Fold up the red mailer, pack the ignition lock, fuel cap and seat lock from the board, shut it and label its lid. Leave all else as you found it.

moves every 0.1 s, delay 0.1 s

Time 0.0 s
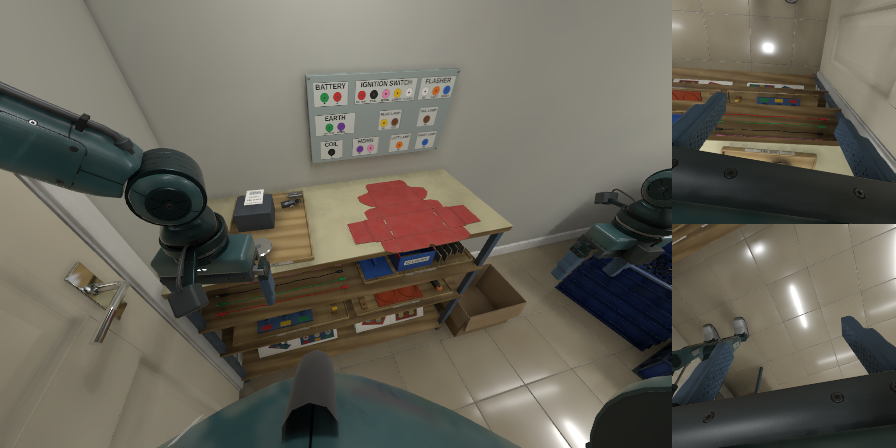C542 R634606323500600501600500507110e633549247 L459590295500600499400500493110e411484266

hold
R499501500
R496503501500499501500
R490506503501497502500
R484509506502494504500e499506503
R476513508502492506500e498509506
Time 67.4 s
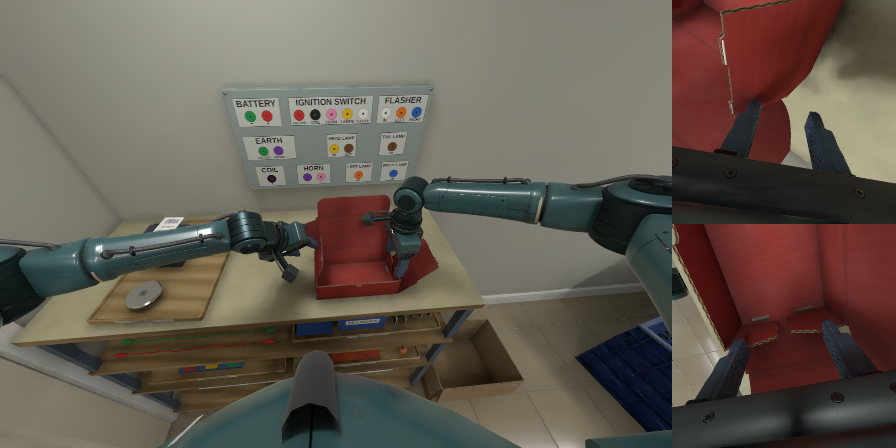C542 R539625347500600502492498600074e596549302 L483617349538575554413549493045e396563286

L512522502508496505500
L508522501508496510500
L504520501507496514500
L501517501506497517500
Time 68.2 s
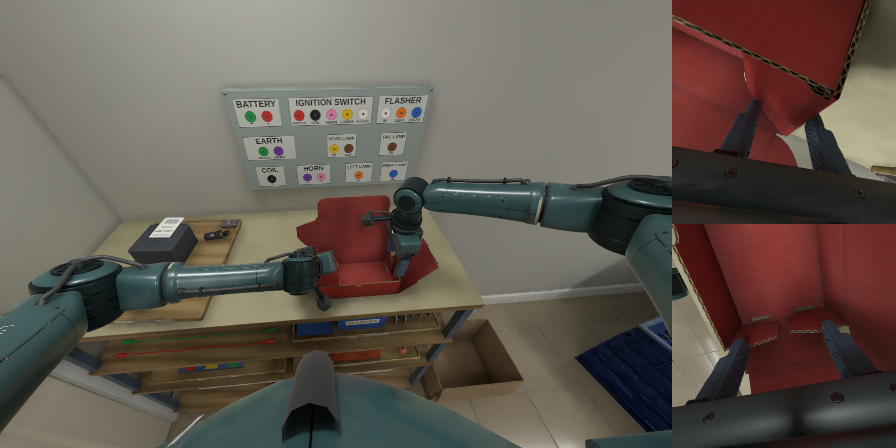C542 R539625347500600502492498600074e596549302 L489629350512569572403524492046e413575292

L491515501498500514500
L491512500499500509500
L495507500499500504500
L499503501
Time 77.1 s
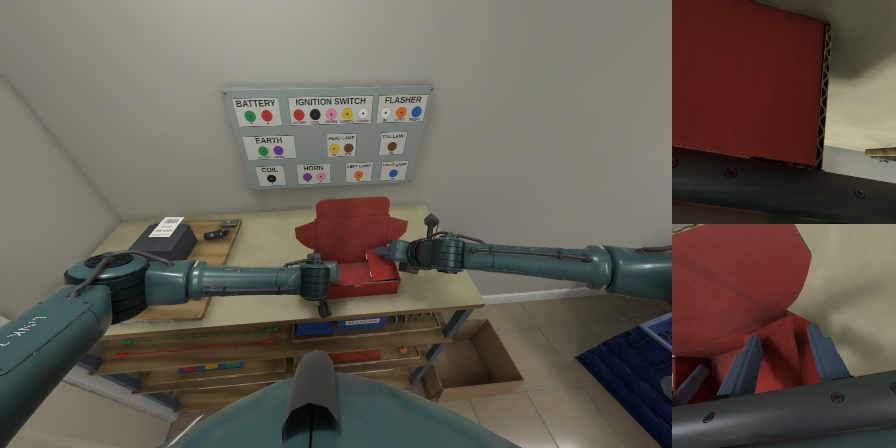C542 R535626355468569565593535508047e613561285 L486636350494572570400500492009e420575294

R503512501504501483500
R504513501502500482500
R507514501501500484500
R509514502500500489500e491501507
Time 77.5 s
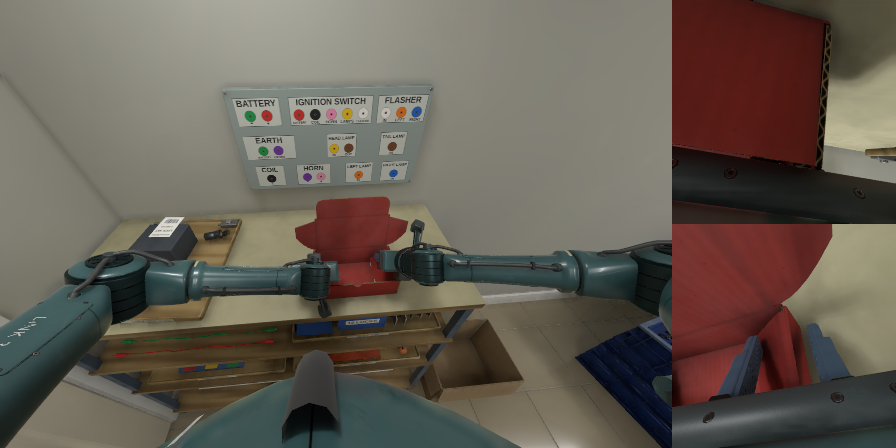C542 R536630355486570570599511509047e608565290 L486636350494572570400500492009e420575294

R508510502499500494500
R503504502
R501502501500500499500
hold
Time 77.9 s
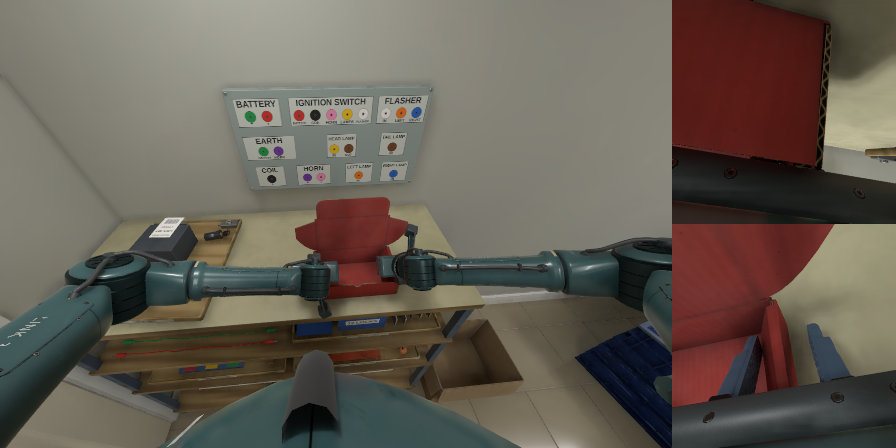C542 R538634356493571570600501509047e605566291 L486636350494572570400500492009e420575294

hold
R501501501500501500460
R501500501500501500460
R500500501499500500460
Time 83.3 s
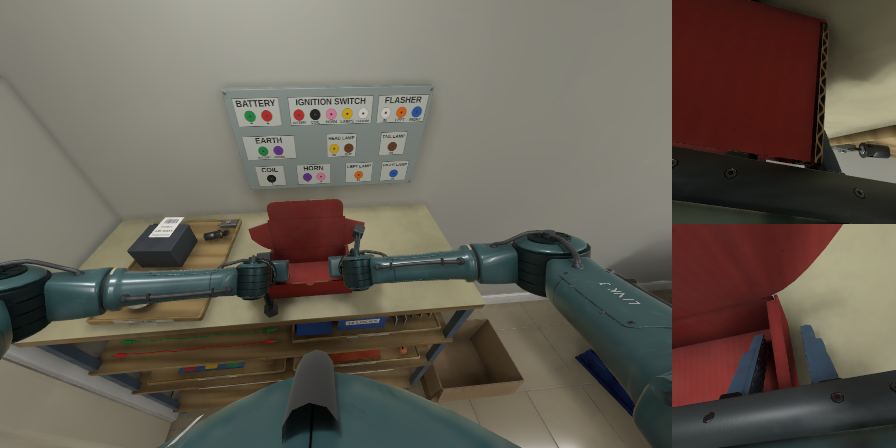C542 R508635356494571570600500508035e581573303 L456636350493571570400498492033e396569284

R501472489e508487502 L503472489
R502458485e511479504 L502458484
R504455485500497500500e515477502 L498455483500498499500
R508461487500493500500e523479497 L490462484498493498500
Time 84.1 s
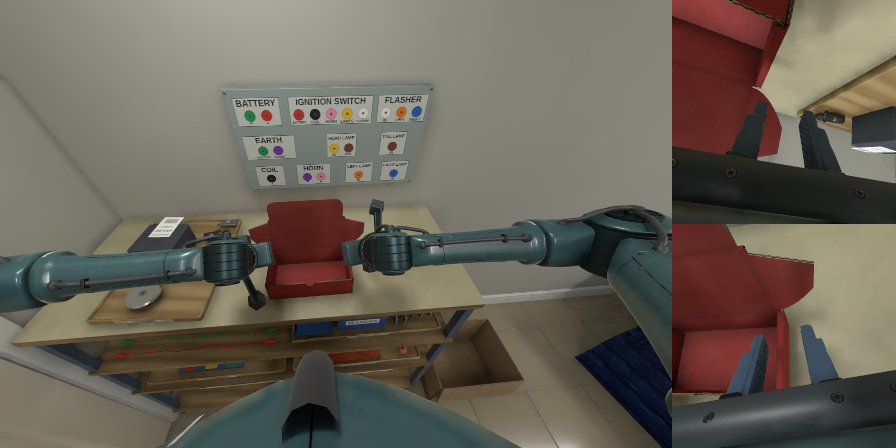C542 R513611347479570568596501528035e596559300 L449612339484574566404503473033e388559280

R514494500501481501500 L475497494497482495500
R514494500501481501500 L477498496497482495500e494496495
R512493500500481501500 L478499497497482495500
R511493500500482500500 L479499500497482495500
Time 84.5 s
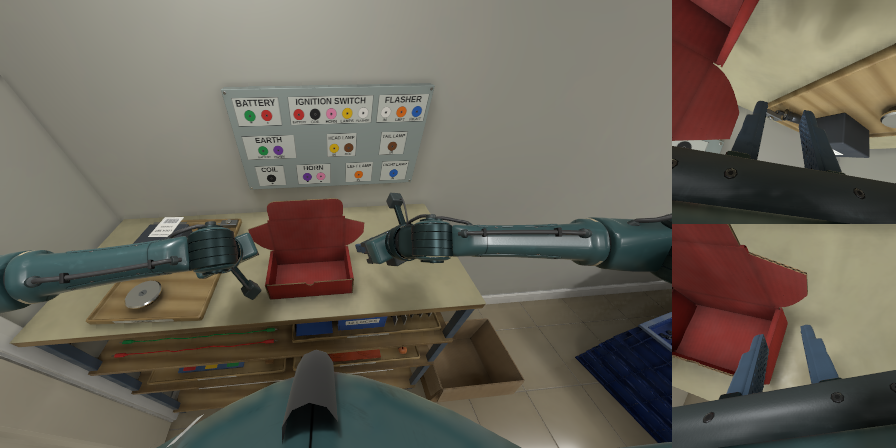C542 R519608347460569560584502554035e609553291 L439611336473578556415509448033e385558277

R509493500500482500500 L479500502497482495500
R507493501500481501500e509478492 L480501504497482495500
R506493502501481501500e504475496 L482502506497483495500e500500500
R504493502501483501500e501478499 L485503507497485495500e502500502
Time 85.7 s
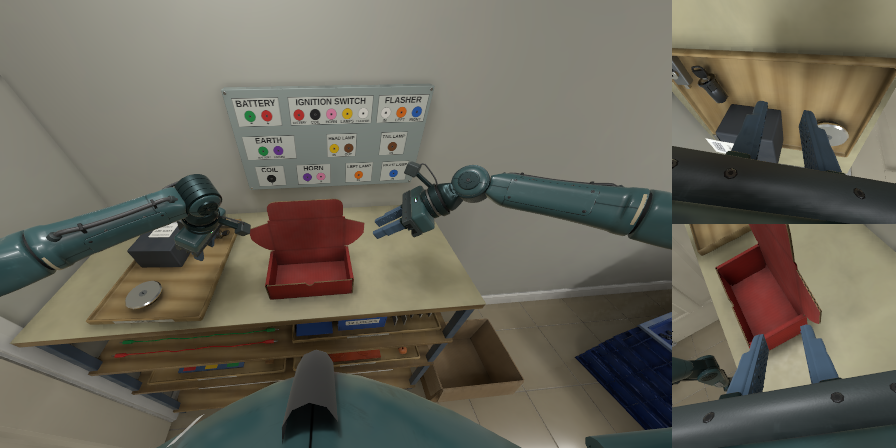C542 R524597350426566514520502598035e614546287 L416614345463591518479510403033e387559279

R502490503501481501500 L484503509497483495500
R502491503501481501500 L484503510497482495500
R502491503501482501500 L486503510497482495500
R502492503501485501500 L486503510497482495500
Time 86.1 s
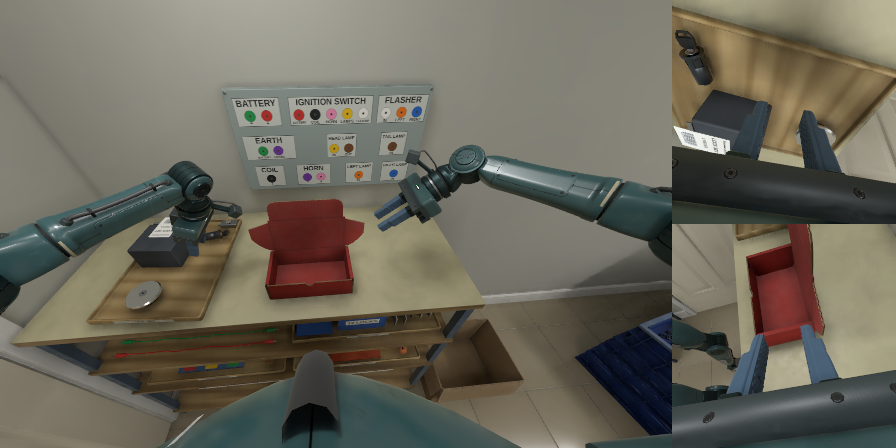C542 R525593351424565496495501600035e609549292 L410615349467594505503507400033e390560282

R502494502500488501500e487496511 L486502510498483495500
R501497501500493500500e492496507 L488502508498486496500e508496507
L490501506498489497500
L495500504499494498500
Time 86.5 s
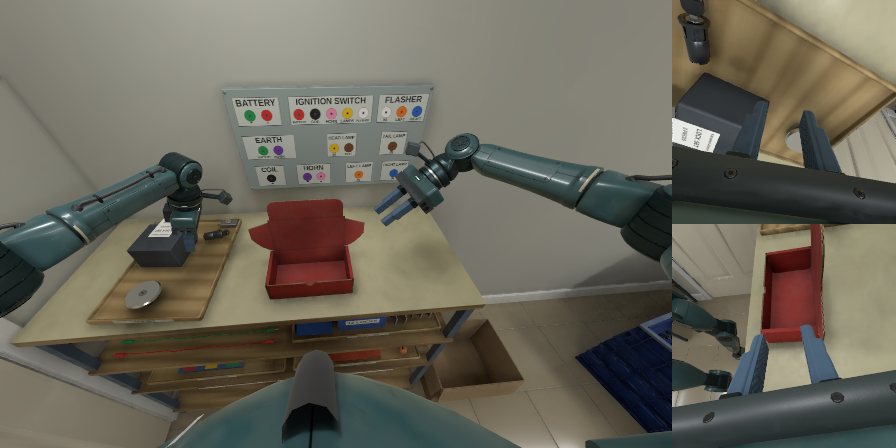C542 R526590352425564482477500597035e604548296 L404616353474596493530501404033e395560285

hold
hold
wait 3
R501500500 L500500499
L500499499
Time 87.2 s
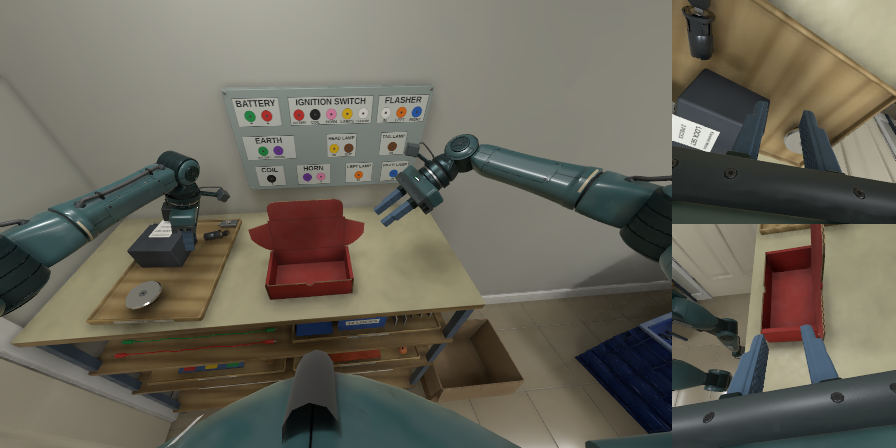C542 R526590352425564482477500597035e604548297 L403616354476597491533500406033e396559287

hold
hold
hold
B501502498
B506508492
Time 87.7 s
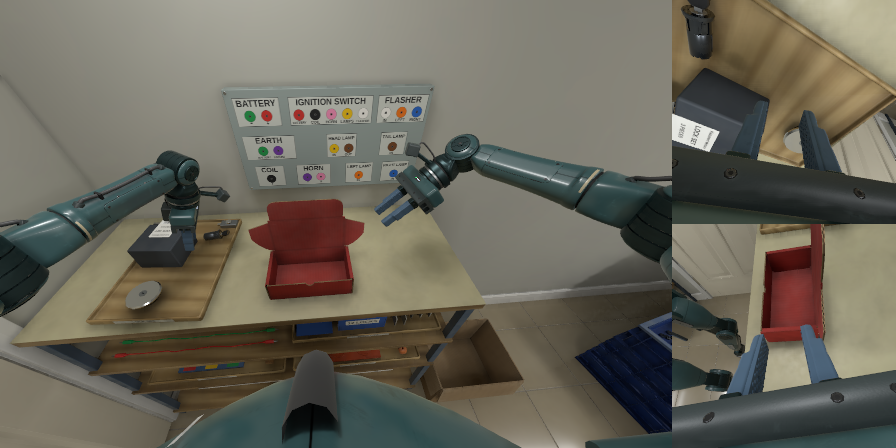C542 R526590352425564483477500597035e604548296 L403616354476597491533500406033e395559286

R500500500 B512516484
B518523477
B521528473
B523530471
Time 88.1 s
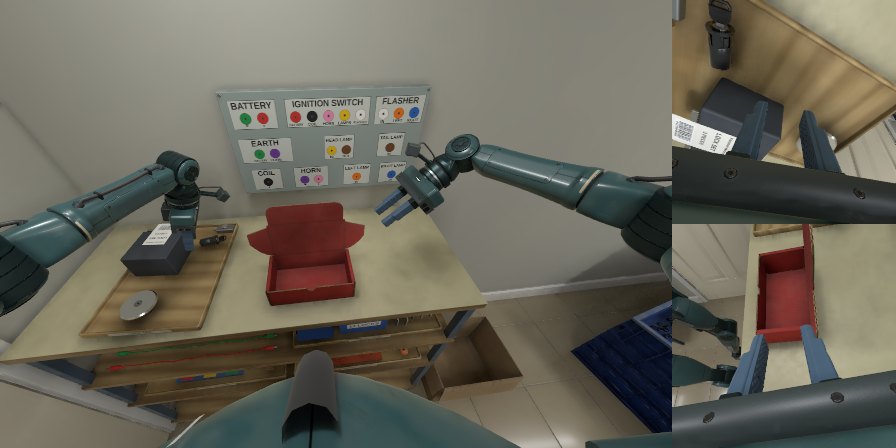C542 R526590352425564483477500597035e604548296 L403616354476597491533500406033e395559287

B522529471
B520526474
B515520480
B509512488
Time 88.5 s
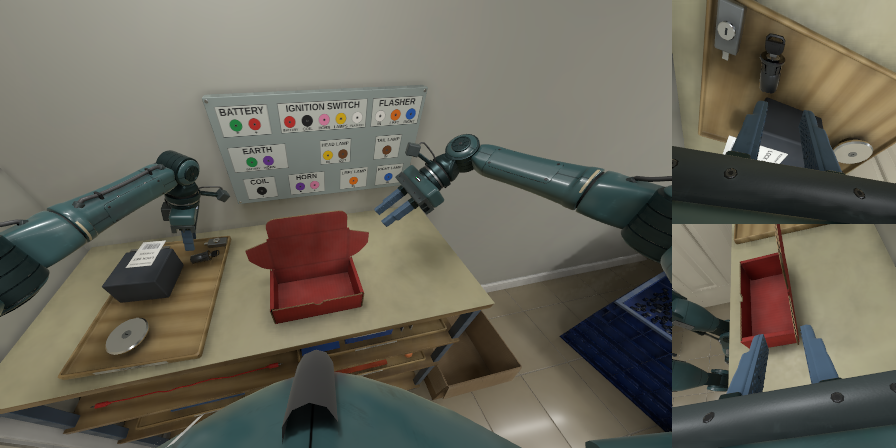C542 R526590352425564483477500597035e603548296 L403616354476597491533500406033e395559288

hold
L501499499
hold
hold
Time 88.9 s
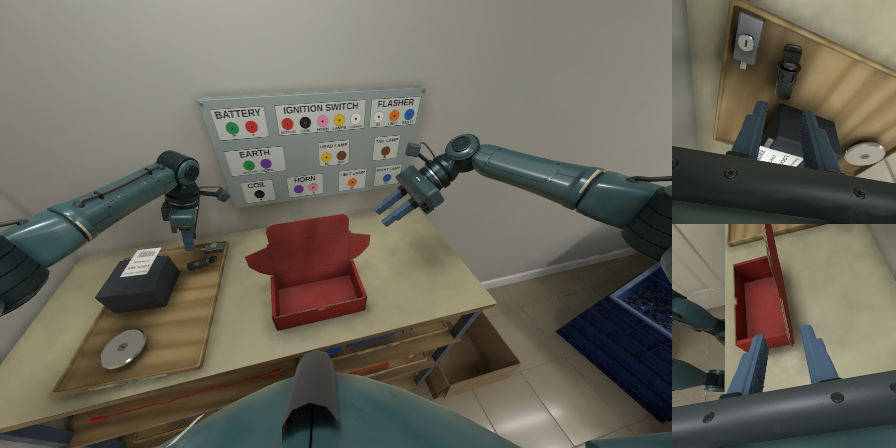C542 R526590352425564483477500597035e604548296 L403616354476597491533500406033e395559286

hold
L492509498500497500509
L486519496500494500500
L489530497
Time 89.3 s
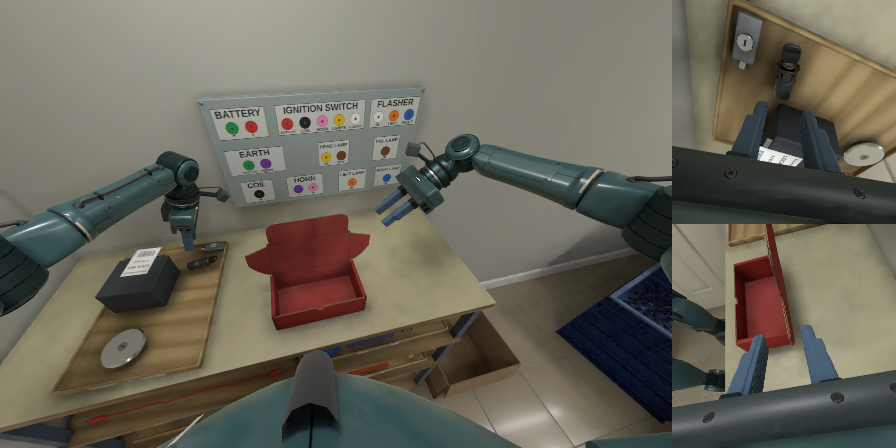C542 R526590352425564483477500597035e604548296 L403617354476597491533500406033e395560286

L496536500
L500534501
L501527500
L500520500
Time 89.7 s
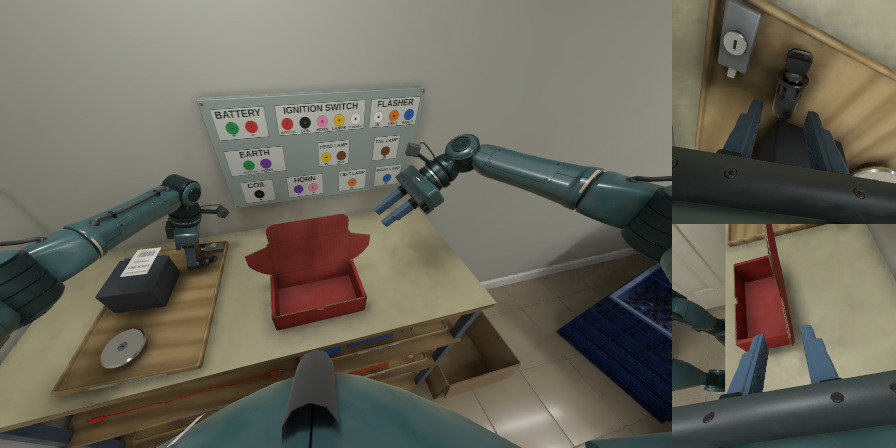C542 R526590352425564483477500597035e604548296 L399630353476597490538499407042e397566286

L500515500
L500508500
hold
hold
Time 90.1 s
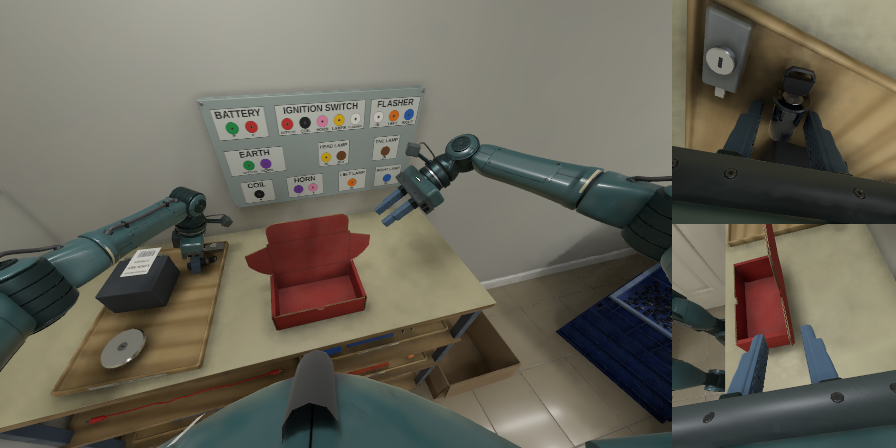C542 R526590352425564483477500597035e604548296 L399638352476597490538500407042e399569286

hold
hold
L500500500500500500472
hold
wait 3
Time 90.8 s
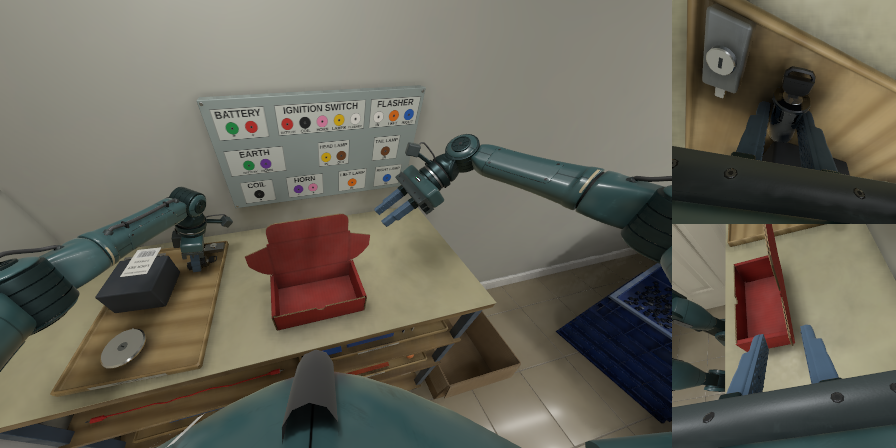C542 R526590352425564483477500597035e604548296 L399638353476597490538500407026e399569286

hold
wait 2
L500493500
L500480500
L500465500e490483499
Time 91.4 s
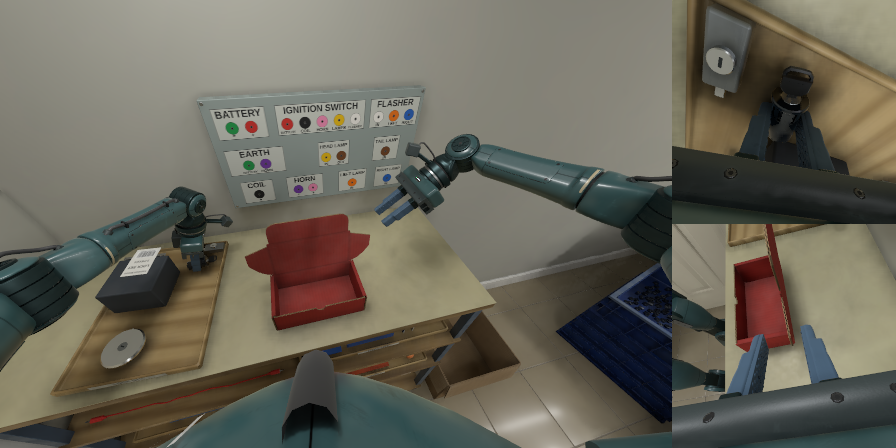C542 R526590352425564483477500597035e604548296 L399638352476597490538500407025e399568286

L501454498e488479499
L504453493500503500500e485481495
L509463487500508500500
L513476481500513500500
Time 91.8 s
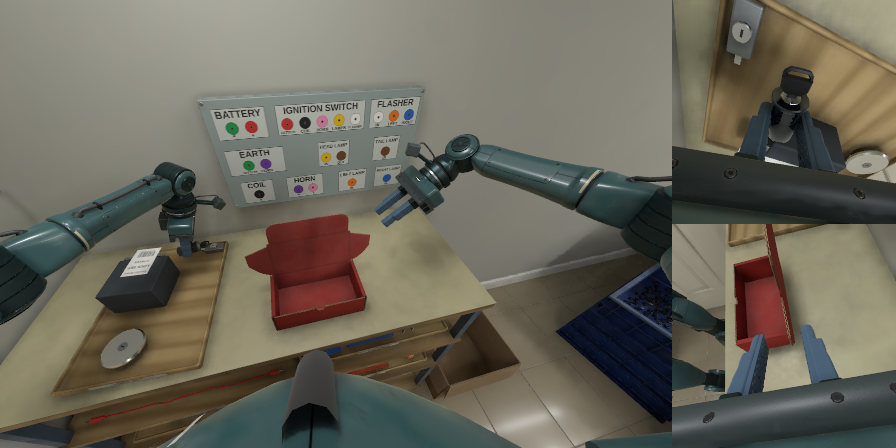C542 R526591352425564482477500597035e604548296 L400620351476597491536500407025e393561284

L517490478499517500500
L518499477499518500500
L518502477499518500500
L518501477499519500500
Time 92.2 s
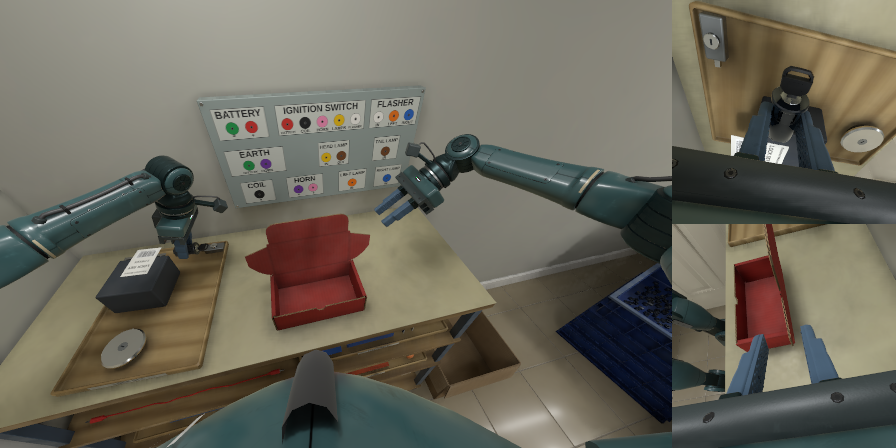C542 R526591352425564482477500597035e604548296 L406613344474597496517501401025e386559278

L518500478500519500500
L518501478500518500500
L518501477499518500500e492498490
L519500477499518499500e492497490
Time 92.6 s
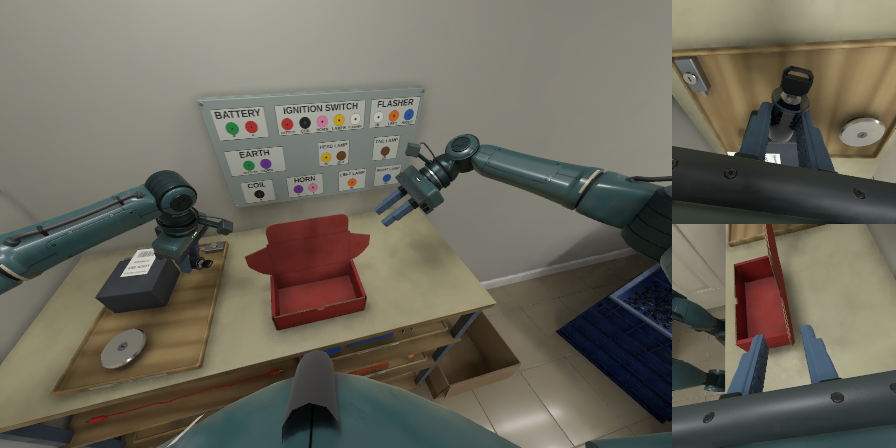C542 R526591352425564482477500597035e604548296 L415614333474596504485501401025e382560272

L519500478500518499500e493497491
L518501478500518500500
L518501478500519500500
L520501479499519500500
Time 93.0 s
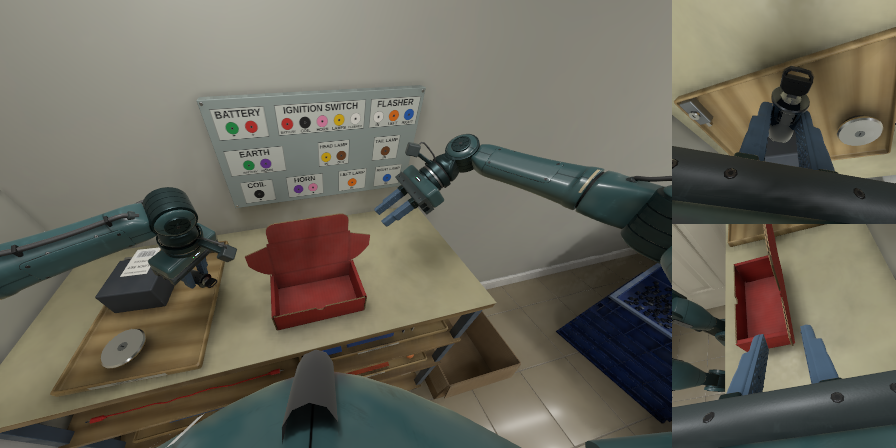C542 R526590352425564482477500597035e604548296 L423614323476597511459500409025e378559268

L522501481499518500500
L524501484500518500500
L526502488500518500500
L530503494499518500500
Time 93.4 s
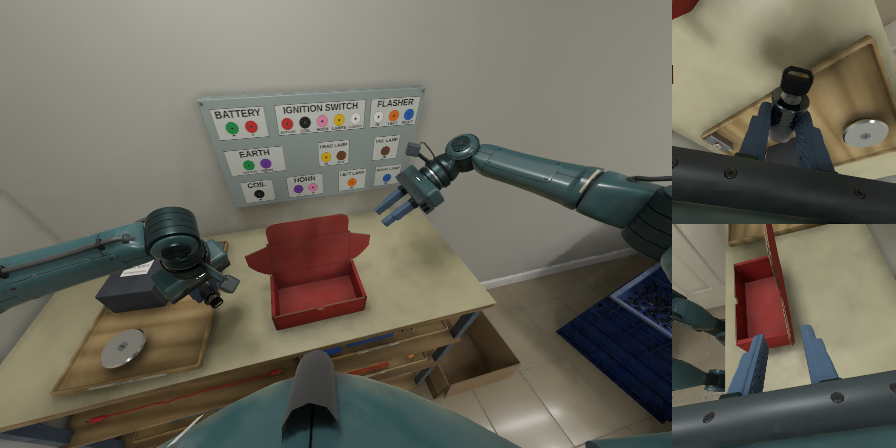C542 R526590352425564482477500597035e604548296 L432614314480597517435500424025e378560267

L534504500499518500500
L539504507500519500500
L543505514500519500500e526505529
L546505518500518500500e531504531
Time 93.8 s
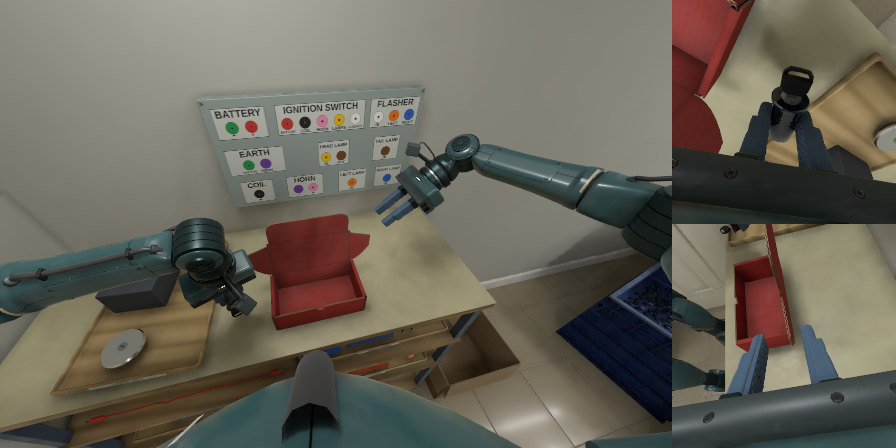C542 R526590352425564483477500597035e604548296 L447616314486597521417500445025e385563275

L547506519500518499500e533505528
L543505517501517499500e531504523
L535504514501514500500
L522503509500509500500
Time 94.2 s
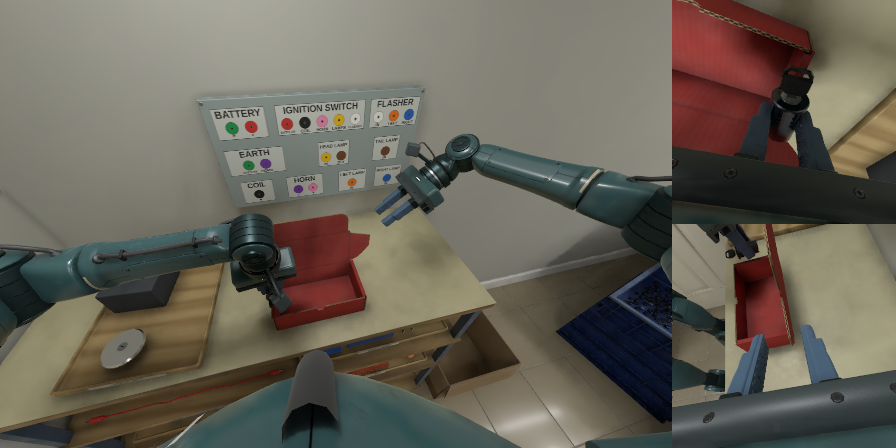C542 R526590352425564483477500597035e604548296 L466618321492597524405500469025e398565287

L509501504
hold
hold
hold
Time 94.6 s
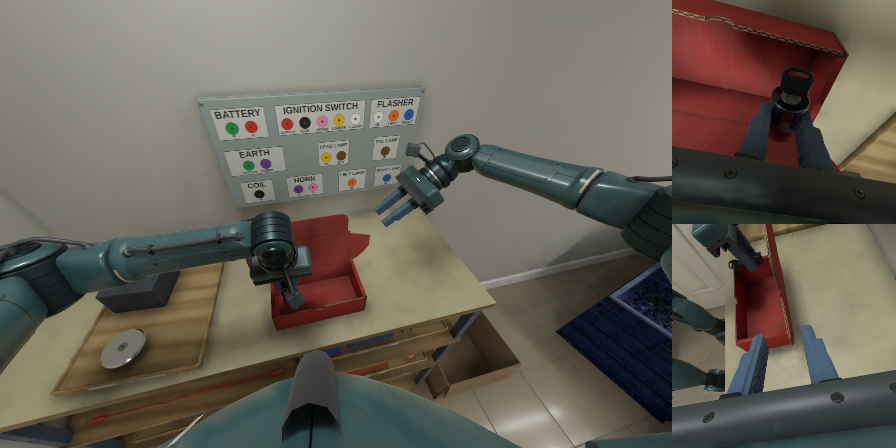C542 R526591352425564483477500597035e604548296 L472619324494597525403500477025e403565290

L499510504
L497520508
L497529508
L498534506
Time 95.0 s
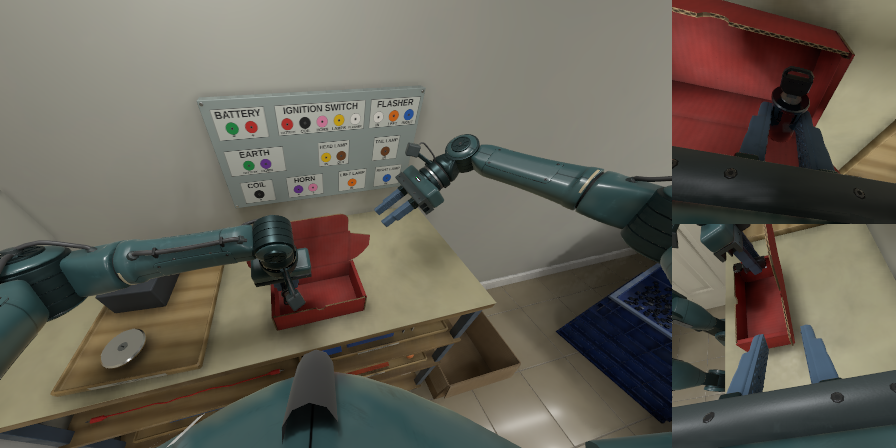C542 R526591352425564483477500597035e604548296 L472623325494597525403500477025e403567289

L499532504
L500526502
L500518501e502505499
L500511500
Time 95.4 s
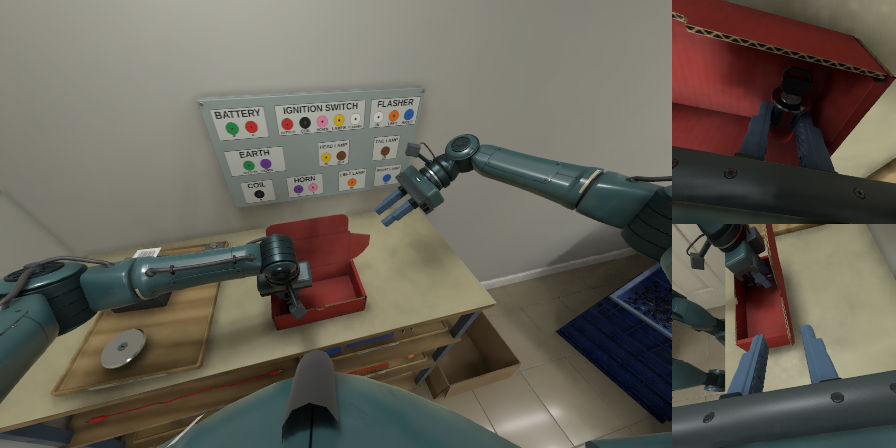C542 R526591352425564483477500597035e604548296 L471635327494597525403500477025e405573287

L500504500
hold
hold
L500502499500500500510
L500502499500500500507
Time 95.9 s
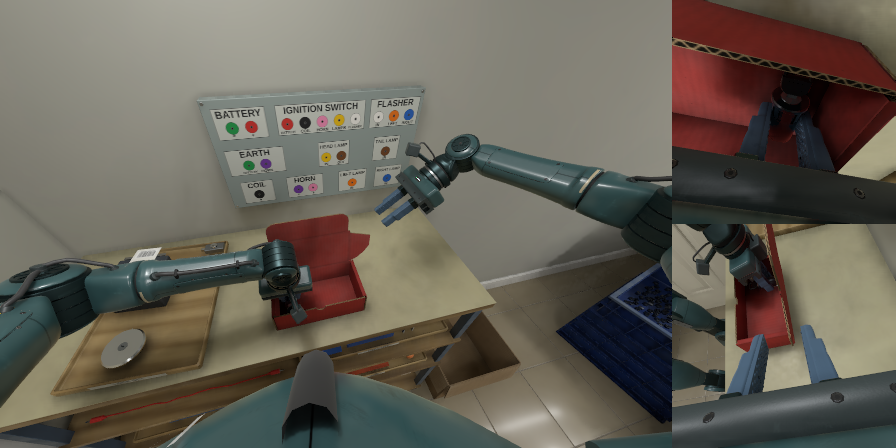C542 R526590352425564483477500597035e604548296 L471639328494597525403500477025e405574288

hold
hold
L500495499
L501486498
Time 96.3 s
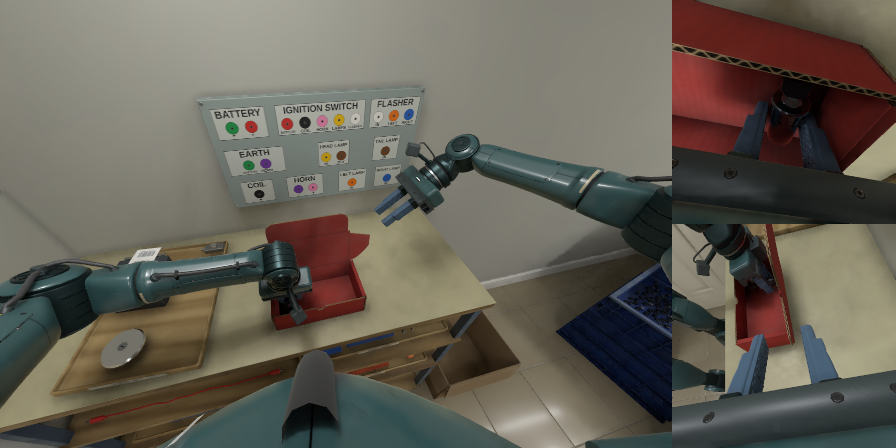C542 R526590352425564483477500597035e604548296 L471640327494597525403500477032e405574287

L502474496
L504462492
L499458488
L490459485500501500500e485480498
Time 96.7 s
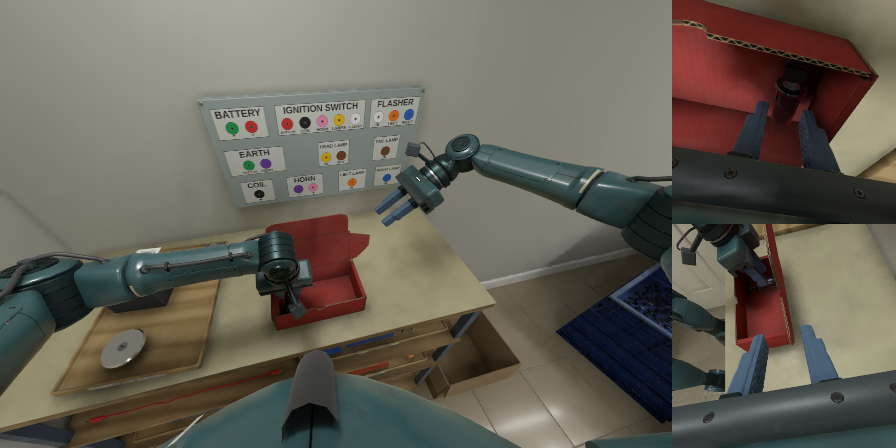C542 R526590352425564483477500597035e604548296 L472629325494597525403500477032e404570288

L475470482e473481488
L461484481499502500500e462486475
L452494482499503500500e458489465
L450496482500503500500e459488459
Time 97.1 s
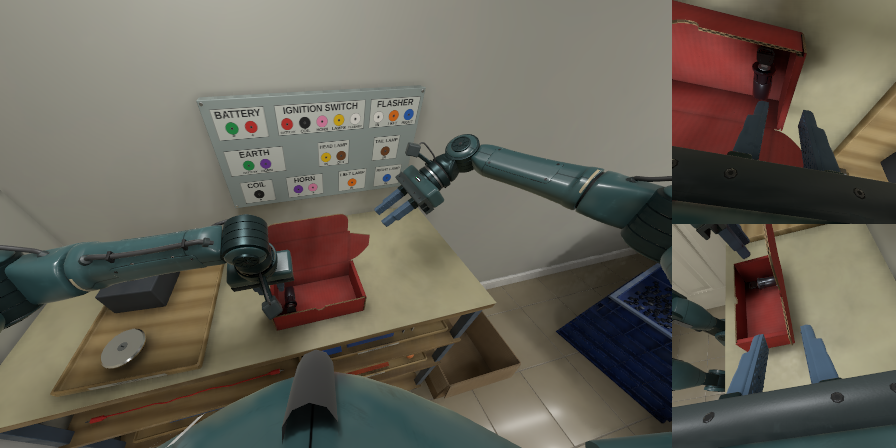C542 R526590352425564482477500597035e604548296 L464616319495597526402500478032e392563283

L450497482500502500500e460486454
L451498482500502500500
L450500482499503500500
L450501482499503500500
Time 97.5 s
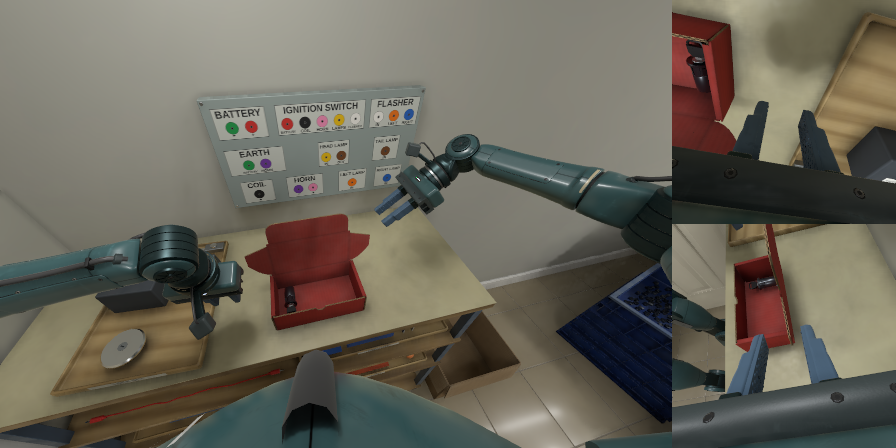C542 R526590352425564482477500597035e604548296 L440614310496596526402501483032e375557263

L450501482500503500500
L450501482500503500500
L450502482500503500500
L450503482500503501500
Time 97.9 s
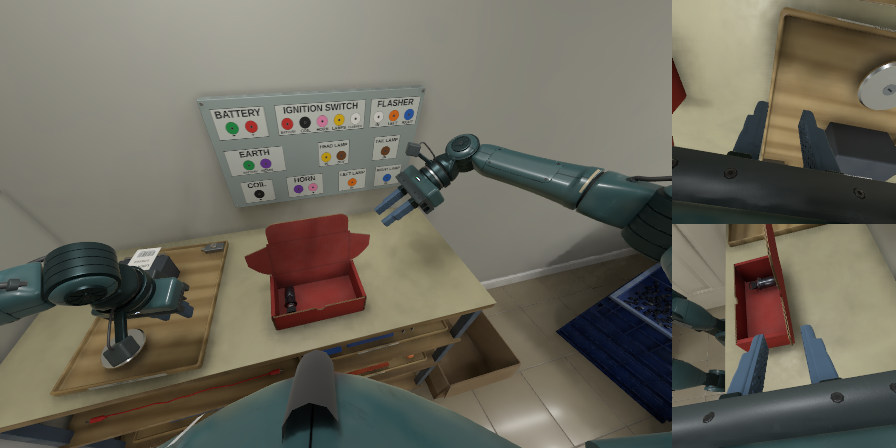C542 R526590352425564482477500597035e604548296 L419615303497597526401501488032e366549238

L450503482500503501500
L450503483500503500500
L455502484
L463501487500502500500
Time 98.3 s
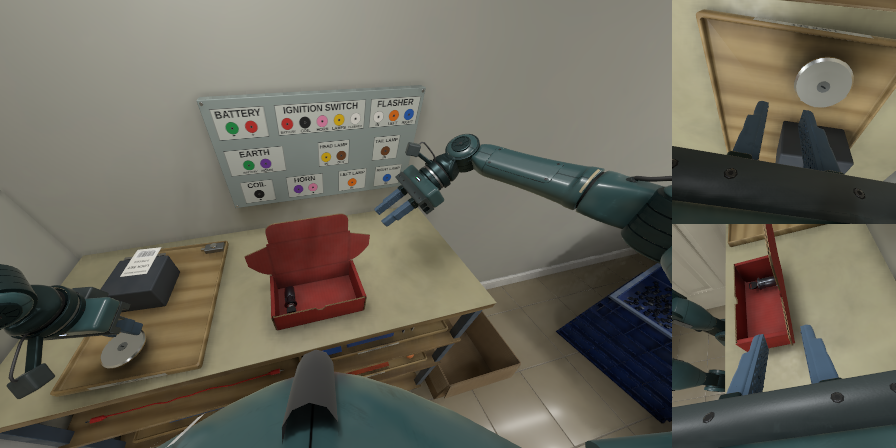C542 R526590352425564483477500597035e604548296 L397616295498597526400500492032e365540217

L476501492e503496483
L489501496
hold
hold
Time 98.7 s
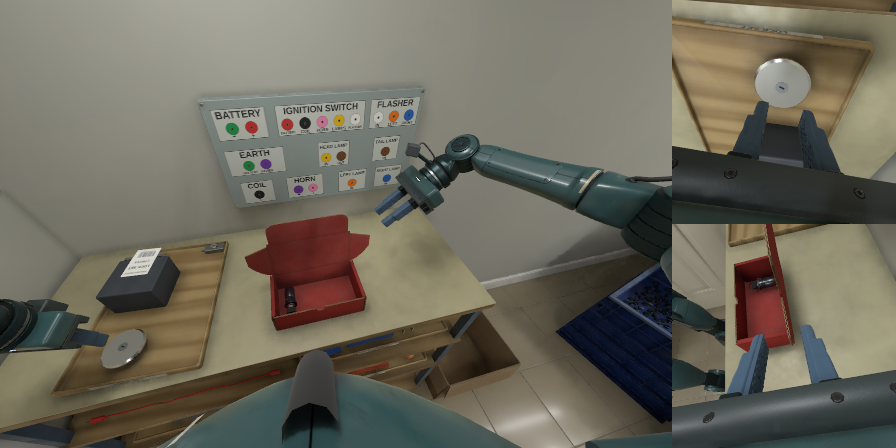C542 R526591352425564483477500597035e604548296 L386617291499597526400501494032e367538209

hold
hold
L501508509500500500540
L501517516500500500540
L500529512500500500540
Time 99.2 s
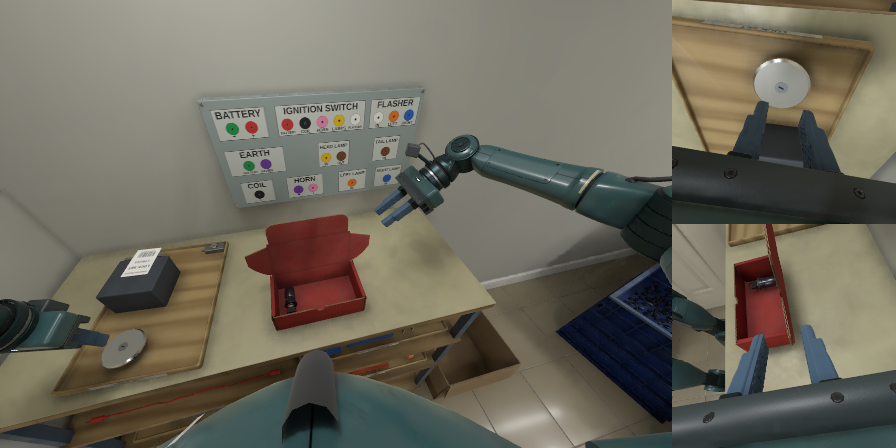C542 R526591352425564483477500597035e604548297 L386618293499597526400500494032e366539211

L500535504500500500540
L500533500500500500540
L500527500500500501538
L500520500
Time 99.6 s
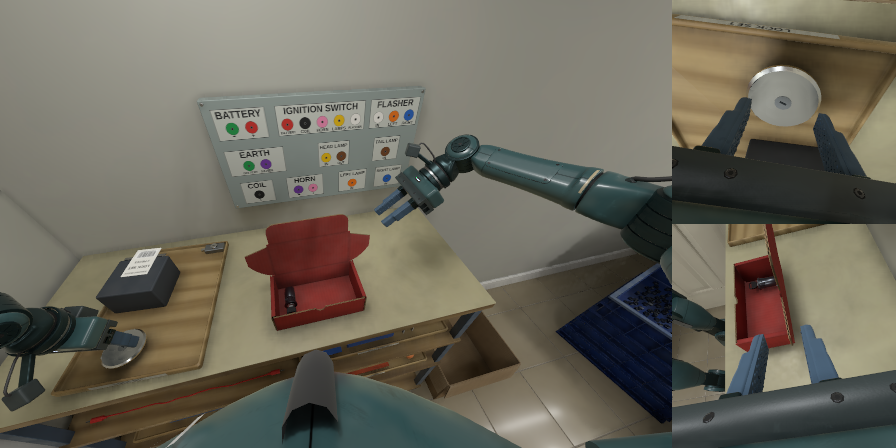C542 R526591352425564483477500597035e604548296 L386630296499597526400501494064e365542219

L499516499
L497512499
hold
hold
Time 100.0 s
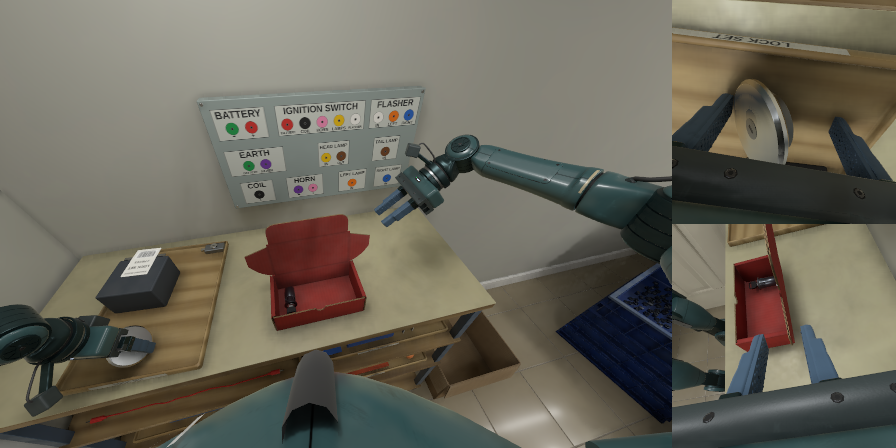C542 R526591352425564483477500597035e604548296 L387638295499597526400500494098e365544222

hold
hold
hold
L500499500500500500472
hold
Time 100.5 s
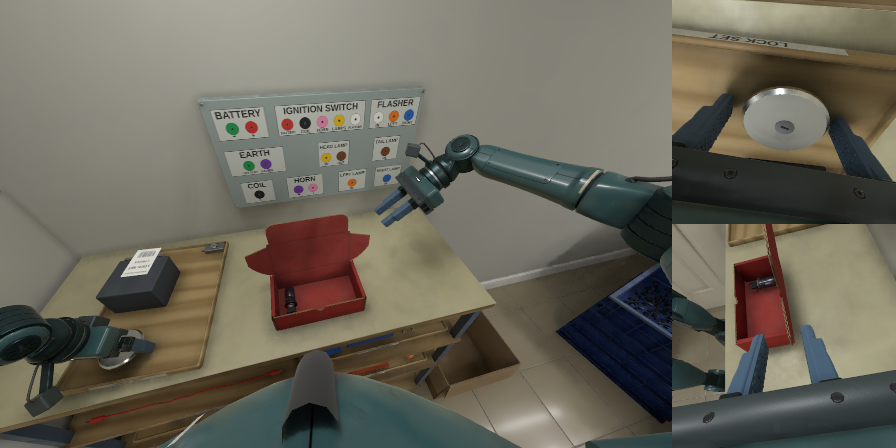C542 R526591352425564483477500597035e604548296 L386638295498597526400500494097e365544222

hold
hold
hold
hold
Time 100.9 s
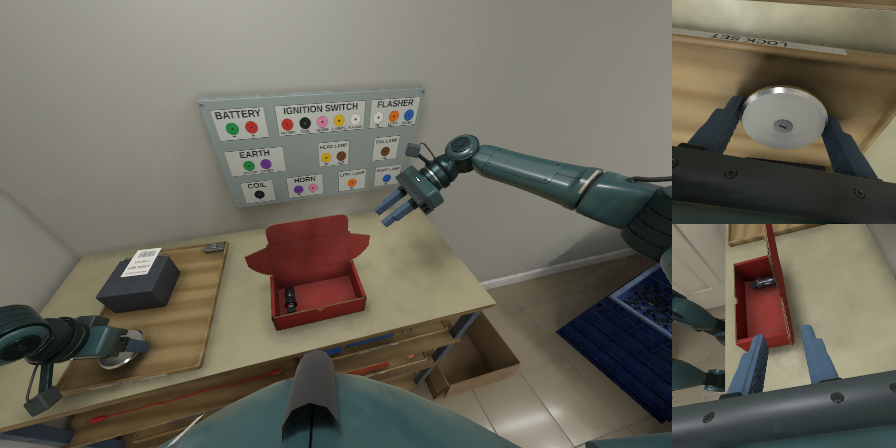C542 R526591352425564483477500597035e604548296 L386638295498597526400500494078e365544222

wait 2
L501494500
L501481500
L500465500
L501453499
L509453500500502499500
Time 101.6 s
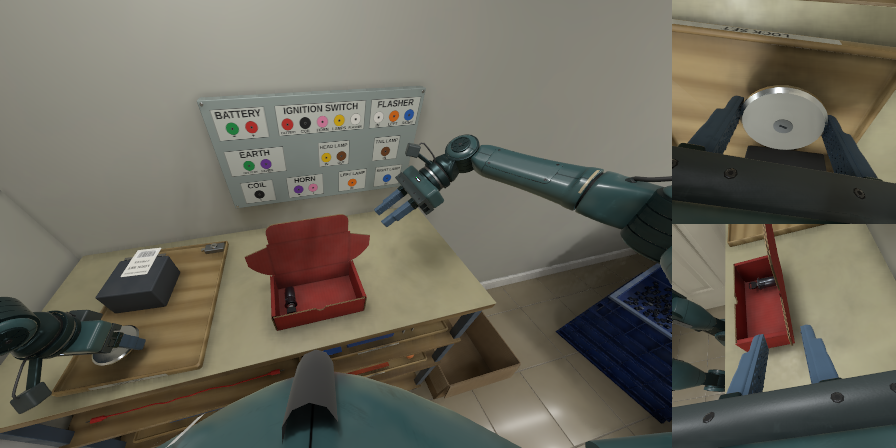C542 R526591352425564482477500597035e604548296 L386630295498597526400500494078e365542218

L522462504500504499500
L535476508500507500500
L546490512500509500500
L551498514500510500500
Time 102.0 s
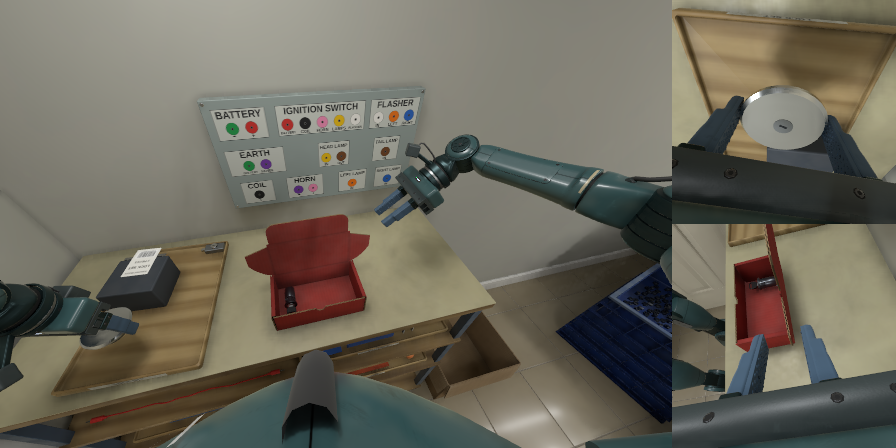C542 R526591352425564483477500597035e604548296 L392615296500597526400500498078e365540217

L552500514500510500500
L552500514501510500500
L552500513501510500500
L552500514500509500500e510516551
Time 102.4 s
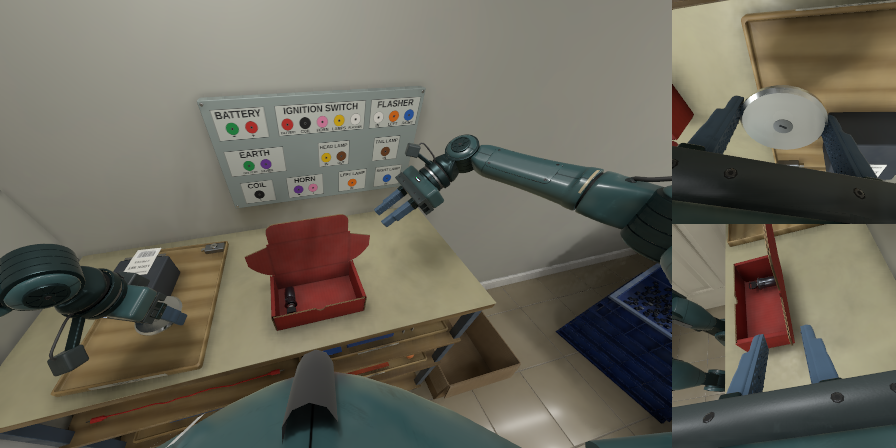C542 R526591352426564483477500597035e604548296 L414614302503597525401500513078e365548234

L552501514500508499500
L551501516500507500500
L551502516500506500500
L551502516500506500500
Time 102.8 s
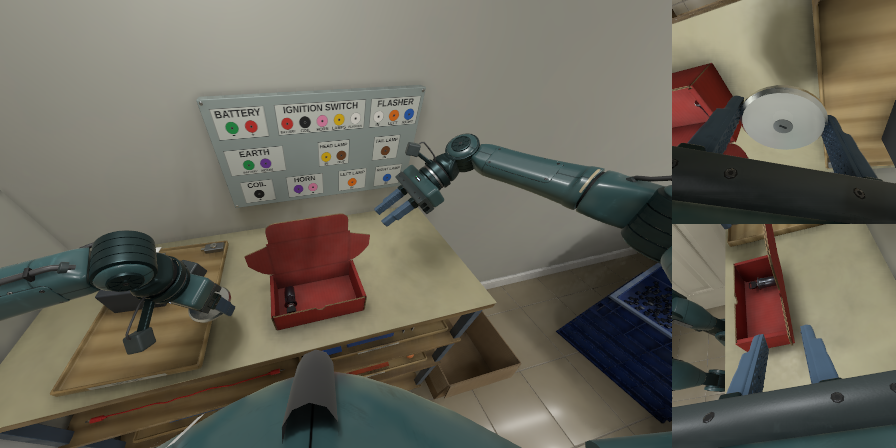C542 R526590352426564483477500597035e604548296 L439614309507597525404500527078e371555256

L551503517500505500500
L551503517500504499500
L550503517501503499500e540507540
L549503517501503500500
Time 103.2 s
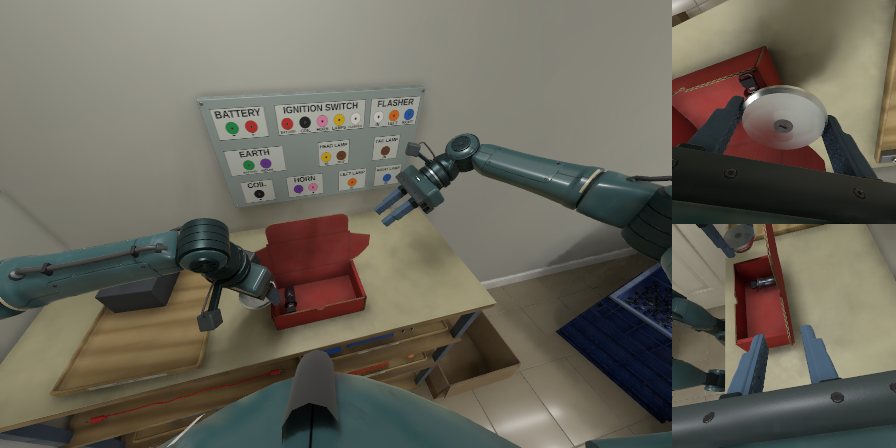C542 R526590352426564483477500597035e604548296 L462616316509597524406500534078e386562277

L550502517501504500500
L550502517500504500500
L550503517500503500500
L545503516500503499500
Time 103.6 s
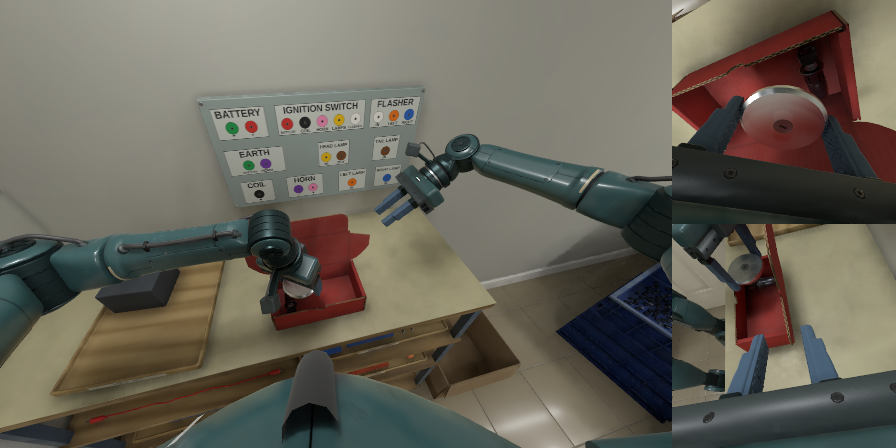C542 R526590352426564483477500597035e604548296 L481617322510597524407500538078e405565291

L536502513501503499500
L523500508
L510500503
hold
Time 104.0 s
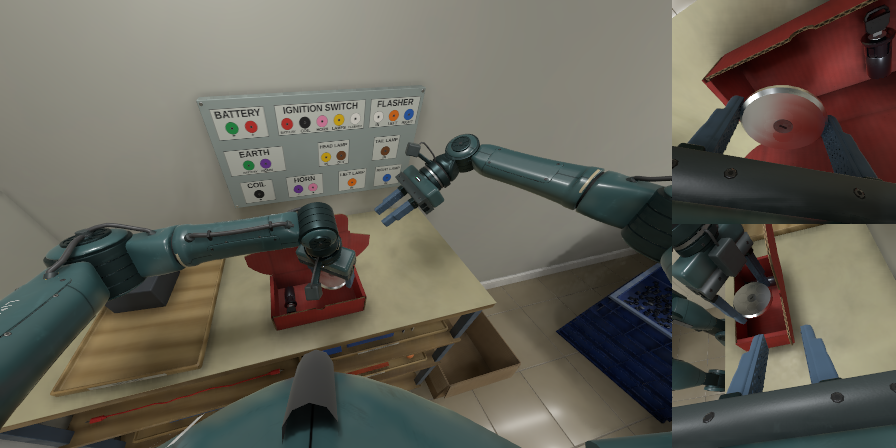C542 R526590352425564483477500597035e604548296 L499619329511597524409500542078e420566297

L499499500
hold
hold
L499509503
